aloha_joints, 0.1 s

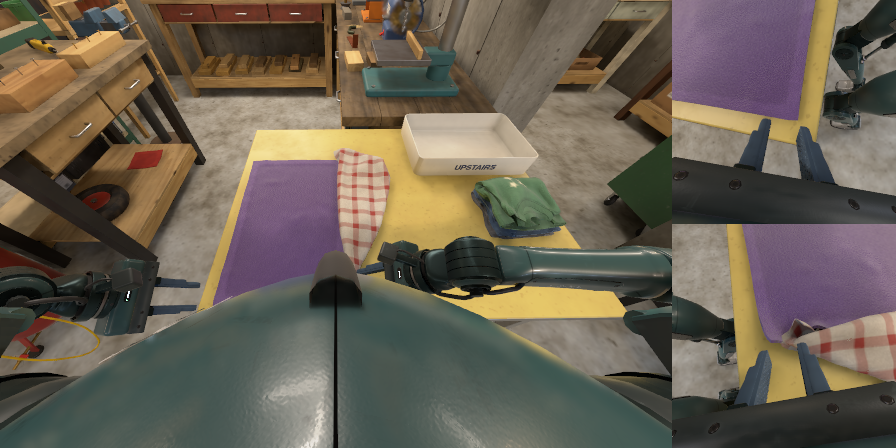R joints 54 58 -91 141 -136 46 -7, 277 -58 875, 17 62 -77, 97 1 23, 31. L joints 59 107 -99 139 -90 29 -75, 249 287 875, 26 -49 -83, -95 -1 -30, 31. Torso joints 405. Base. Head 0 54. Camera 102 0 1323, 58 0 -81, 0 -100 0
[1.024, 1.865, -1.736, 2.421, -1.562, 0.507, -1.316, 0.28, 0.939, 1.011, -1.591, 2.453, -2.375, 0.804, -0.114, 0.29, 0.405, 0.000, 0.000, 0.000, -0.001, 0.948]

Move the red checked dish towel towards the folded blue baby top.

[1.057, 1.900, -1.662, 2.416, -1.443, 0.629, -1.357, 0.28, 1.115, 0.987, -1.567, 2.445, -2.077, 0.949, -0.127, 0.30, 0.407, 0.000, 0.000, 0.000, -0.001, 0.947]
